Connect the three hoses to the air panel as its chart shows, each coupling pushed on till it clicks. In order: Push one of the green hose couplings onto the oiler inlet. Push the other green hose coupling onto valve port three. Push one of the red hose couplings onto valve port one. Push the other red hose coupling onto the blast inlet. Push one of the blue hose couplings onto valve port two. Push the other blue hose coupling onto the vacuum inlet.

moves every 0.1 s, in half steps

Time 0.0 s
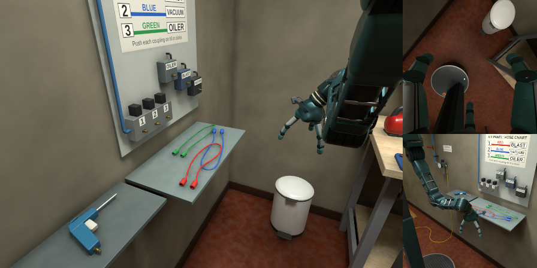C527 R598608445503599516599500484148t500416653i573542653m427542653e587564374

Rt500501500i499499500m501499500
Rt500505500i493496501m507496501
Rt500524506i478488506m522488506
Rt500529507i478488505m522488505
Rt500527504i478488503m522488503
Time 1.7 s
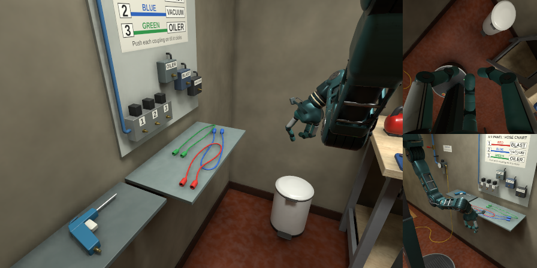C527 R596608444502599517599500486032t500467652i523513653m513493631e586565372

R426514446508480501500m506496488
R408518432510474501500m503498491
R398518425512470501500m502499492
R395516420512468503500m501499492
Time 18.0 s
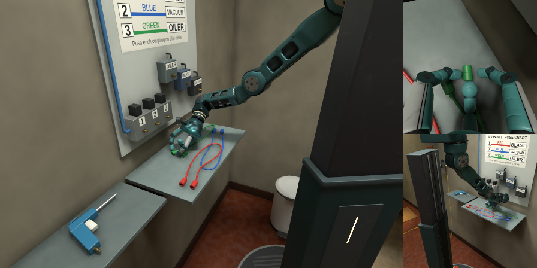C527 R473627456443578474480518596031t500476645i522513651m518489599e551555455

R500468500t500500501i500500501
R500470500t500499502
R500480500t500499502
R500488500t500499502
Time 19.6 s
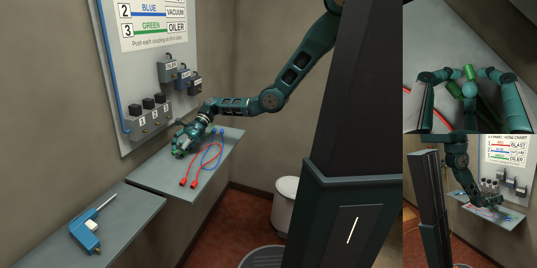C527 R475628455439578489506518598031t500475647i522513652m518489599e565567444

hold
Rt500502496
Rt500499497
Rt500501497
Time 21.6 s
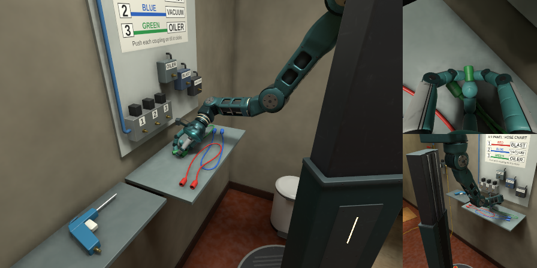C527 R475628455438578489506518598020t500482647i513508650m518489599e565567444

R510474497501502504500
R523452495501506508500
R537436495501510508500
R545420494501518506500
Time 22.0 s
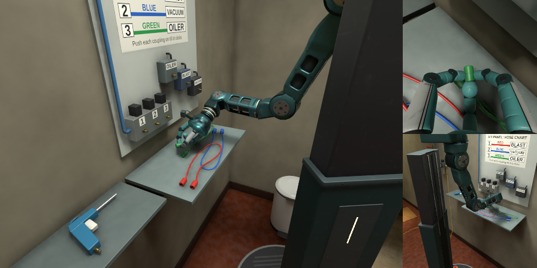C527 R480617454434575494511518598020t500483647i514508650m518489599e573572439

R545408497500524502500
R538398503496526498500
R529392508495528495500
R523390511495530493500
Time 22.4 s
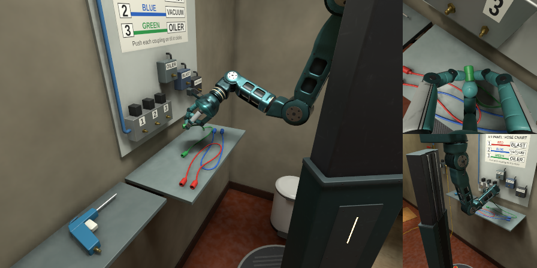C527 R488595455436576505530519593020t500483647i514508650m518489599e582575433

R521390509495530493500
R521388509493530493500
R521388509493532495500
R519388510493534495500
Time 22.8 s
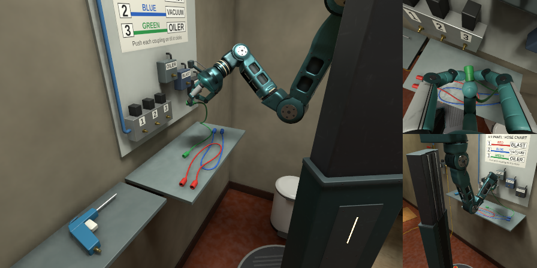C527 R493572457441580515551522583020t500483647i514508650m518489599e579574435

R513390512492534497500
R500404516494532497500
R489420521494530499500
R479450520496520500500
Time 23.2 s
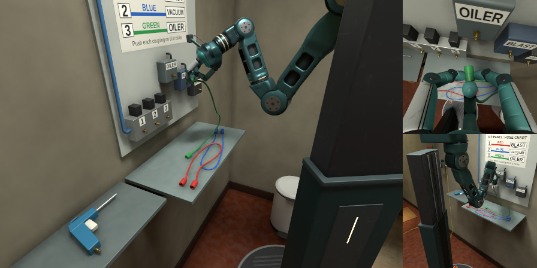C527 R493553461447581524568524569020t500483647i514508650m518489599e566568441

R474474517498510500500
R478492511
R487498506500502500500
R496500501
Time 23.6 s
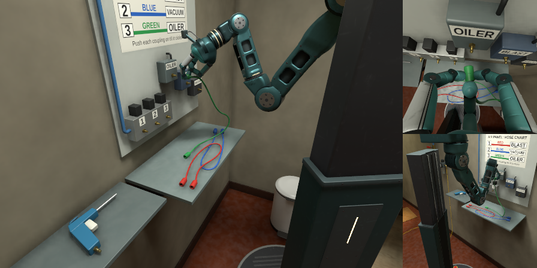C527 R489552463448582525571524567020t500483647i514508650m518489599e561566444

hold
hold
hold
hold
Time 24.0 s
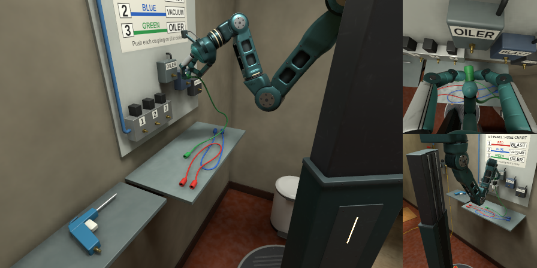C527 R489552463448581525570524567020t500483647i514508650m518489599e561565443

hold
hold
hold
hold
hold
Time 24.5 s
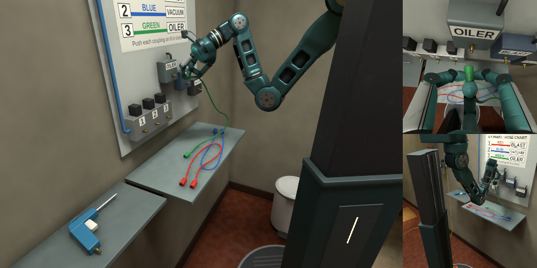C527 R489552463448581525570524567020t500483647i514508650m518489599e561566443

hold
R493498505496506501500
R487498508492510503500
R485496510492512503500
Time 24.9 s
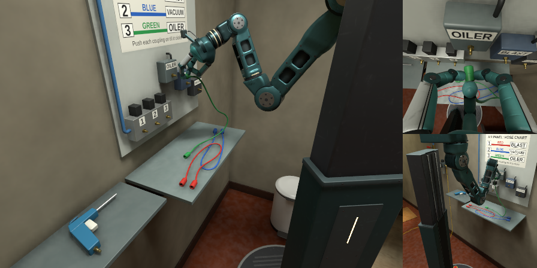C527 R487551464448582525573527563020t500483647i514508650m518489599e561565444

R489496509494510503500
R493498505496506501500
R498500502498504502500
hold
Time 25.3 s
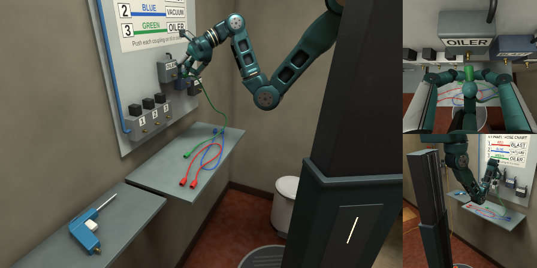C527 R486551465448582525575530558020t500483647i514508650m518489599e560565444

hold
hold
R494500503
R489500507500498500500
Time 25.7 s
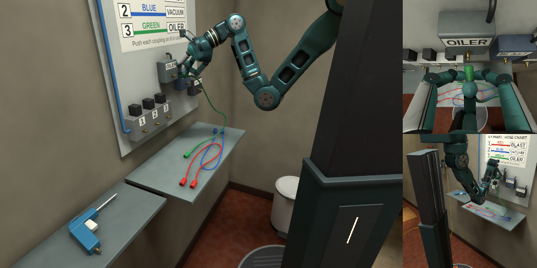C527 R485551465448582525575530558020t500483647i514508650m518489599e560565444

R487498506
R487498506
R485500508
R485500508
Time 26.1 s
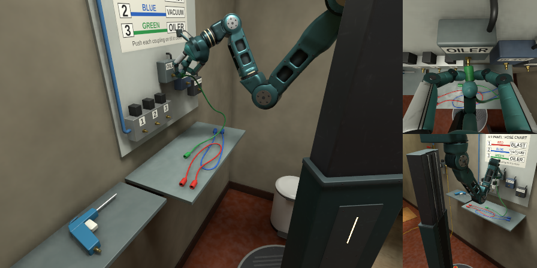C527 R482551467448582524575530559020t500483647i514508650m518489599e558564445

R483500510
R480500514
R476500515
R473500519
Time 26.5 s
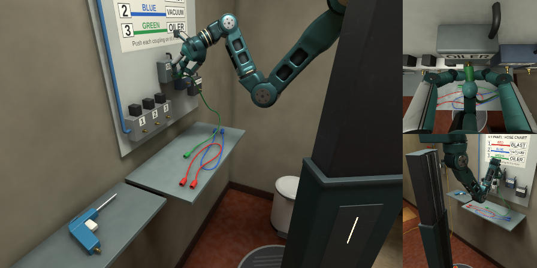C527 R480551467448582524575530559019t500483647i514508649m518489599e557563446

R469500520
R469500520t500501499
R473500519t500503496
R478500517
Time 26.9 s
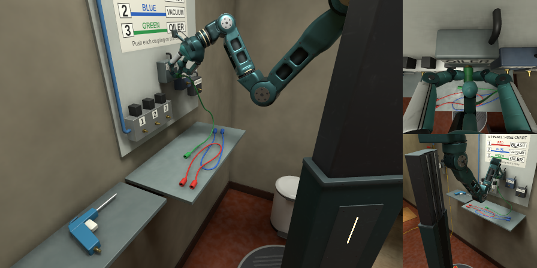C527 R479551469448582524575530559019t500479647i510506647m518489599e556562446

R487500508t500508495
R498500500t500514493
R498500498t500519491
hold
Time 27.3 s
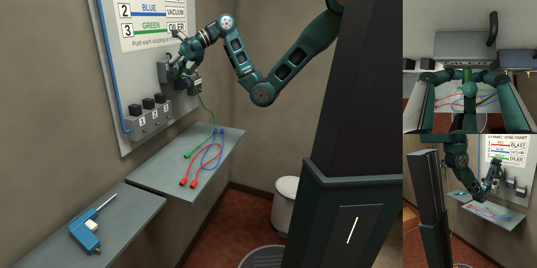C527 R478551469448582524575530559019t500478647i509505646m518489599e557562446

hold
hold
hold
R500500500
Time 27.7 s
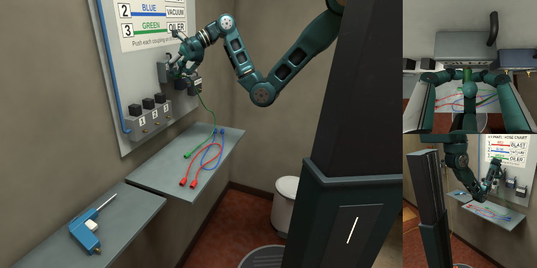C527 R479551469448582524575530559019t500479647i509505647m518489599e556562446

R502500498
hold
R502500498
hold
hold
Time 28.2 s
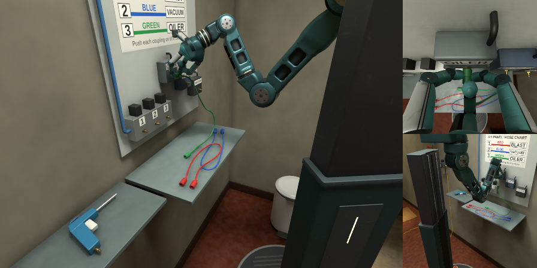C527 R479551469448582524575530559019t500479647i510506647m518489599e557562446

Rt500487501i509505499
Rt500483501
Rt500487498i510506499
Rt500497499i513508504
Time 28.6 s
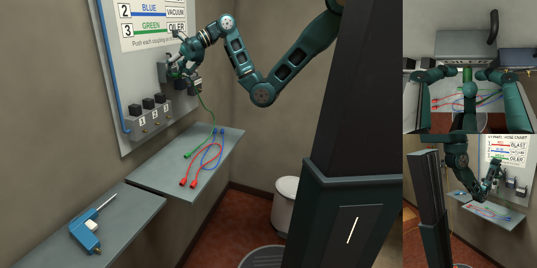C527 R479551469448582524575530559035t500465647i518511646m518489599e557563446

Rt500507500i507504506
Rt500509501i501501504
Ri498499503
hold
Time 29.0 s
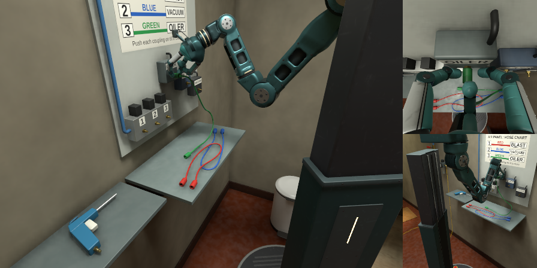C527 R479551469448582524575530559032t500474647i523513652m518489599e557562446

hold
Rt500501500
R509502495
R524504485500498498500
R546516473500494496500
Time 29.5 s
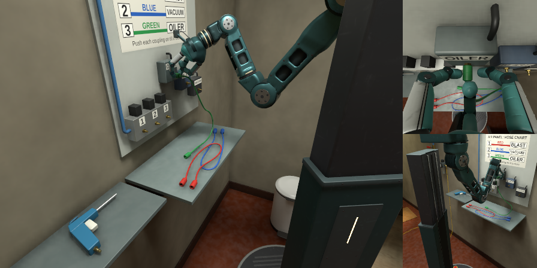C527 R481552468448582524575530559032t500474647i522513652m518489599e558563445

R565534462500490496500
R578552453499486494500
R581564448501480490500
R573574449503472488500
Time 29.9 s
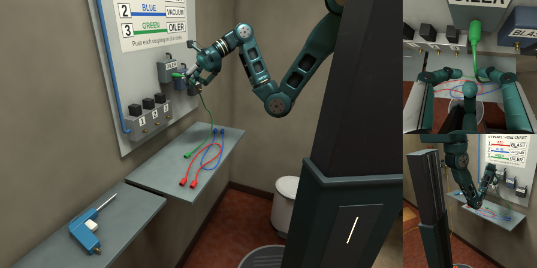C527 R496561458449584520570526567032t500474647i522513652m518489599e571571439

R554584454505464491500
R535590462505456493500
R520592472507452495500
R510590481506452497500
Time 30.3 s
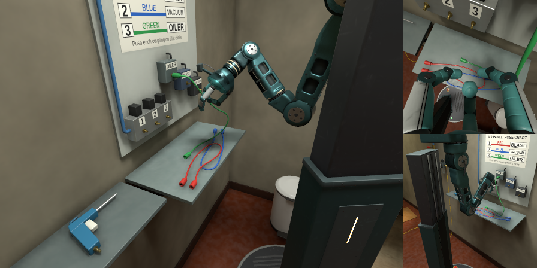C527 R504580449449586509548520586032t500474647i522513652m518489599e585575432

R506590485504452499500
R501590490504452500500
R497590492504452502500
R493588495503452504500
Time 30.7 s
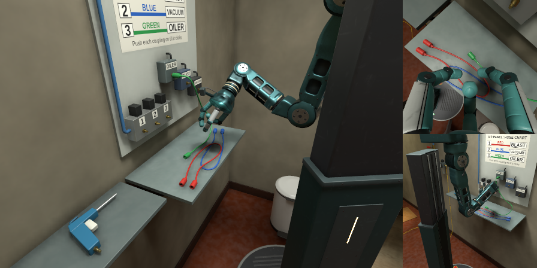C527 R505599446449586494516517597032t500474647i522513652m518489599e587576431

R486586496501452504500
R475578505501452504500
R458568515501456506500
R449550522501462504500
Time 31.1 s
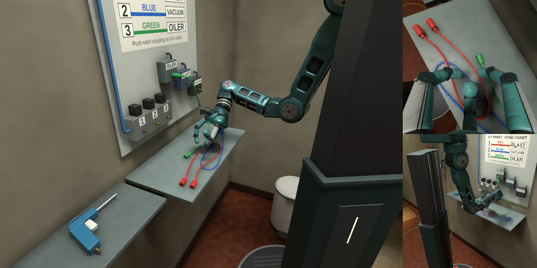C527 R500615447450584477482516597032t500474647i522513652m518489599e578573438

R447532524502470502500
R455518523502480500500
R468510518502488500500
R481502510500492500500
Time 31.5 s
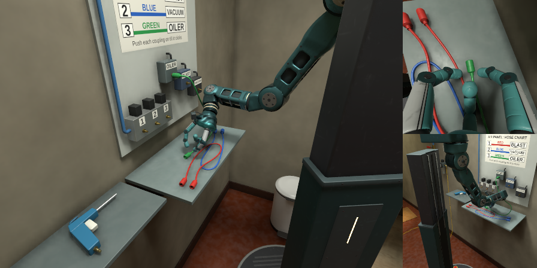C527 R490620451454583470466515593032t500474647i522513652m518489599e564566447

R491500505
R496500503
hold
hold
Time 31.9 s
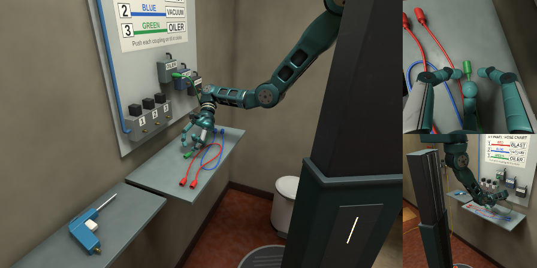C527 R489620452454583469464515592032t500474647i522513652m518489599e562564448

hold
hold
hold
hold
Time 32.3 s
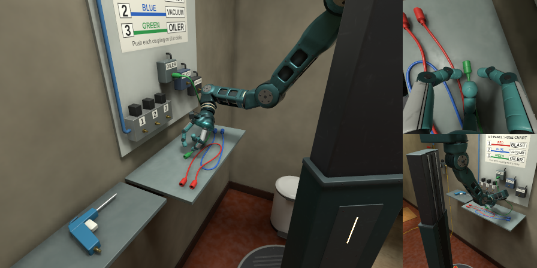C527 R489620452454583469464515592032t500474647i522513652m518489599e562564448

hold
hold
R496506498500492500500
R491514495500482500500
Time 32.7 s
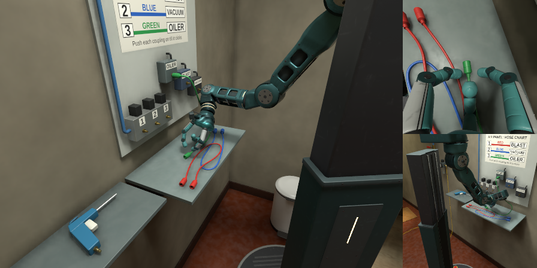C527 R489621452455583468463515592032t500474647i522513652m518489599e561564449

R487516492502478500500
R489518493500480500500
R493522495500488500500
R498524500
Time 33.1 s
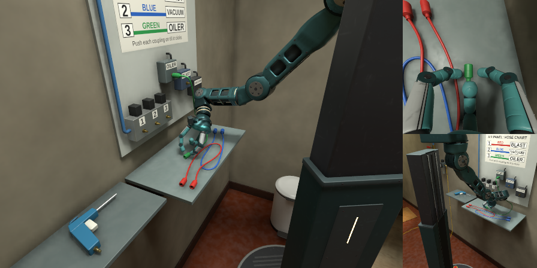C527 R486625450459583462451515586032t500474647i522513652m518489599e553558452

R502520500
R502512500
hold
hold
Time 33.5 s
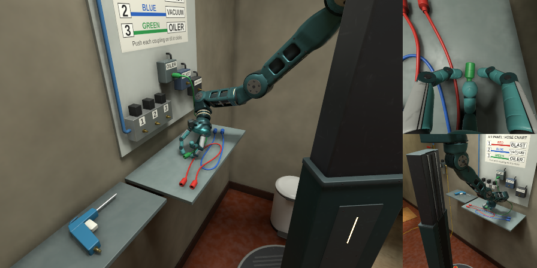C527 R487628450459583462451515586032t500474647i522513652m518489599e552557453

hold
hold
R500500500
hold
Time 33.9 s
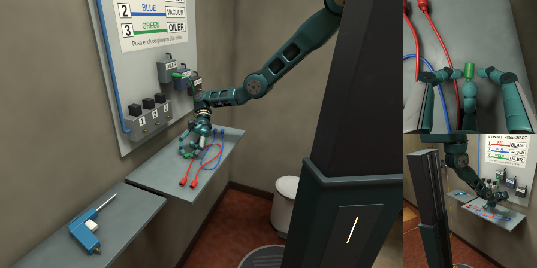C527 R487628450459583462451515586032t500474647i522513652m518489599e552557453

hold
hold
hold
Rt500509499i491495501
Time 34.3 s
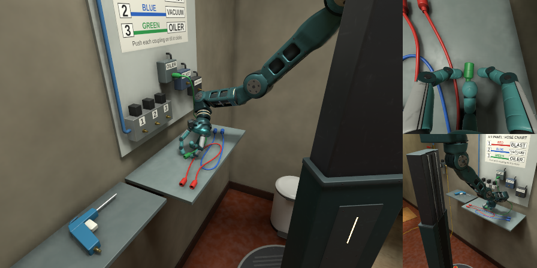C527 R487628450459583462451515586032t500474647i522513652m518489599e552557453

Ri482489491
Ri482489491
Rt500505499i482490489
Rt500510494i483490488
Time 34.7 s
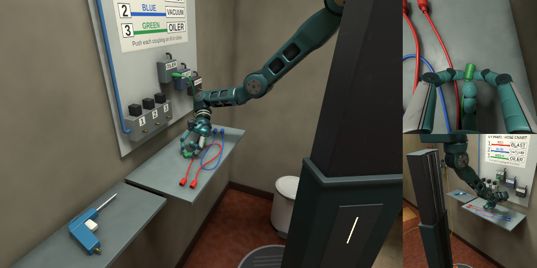C527 R487628450459583462451515586021t500480648i513508650m518489599e552557453

Ri483490488
Rt500512494
Rt500514493
Rt500516492
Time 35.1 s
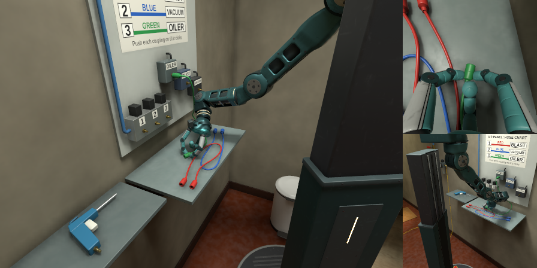C527 R487628450459583462451515586020t500480647i512507649m518489599e552557453

hold
hold
hold
hold
